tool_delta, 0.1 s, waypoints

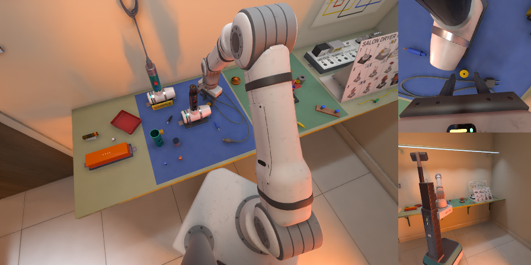R 49 700 538, 0 100 0, -74 0 68, 43. Base. Head 28 63. Camera 739, 0 89 45, 100 0 0

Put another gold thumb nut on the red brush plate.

R500500520500500501500 B500500500 E501500
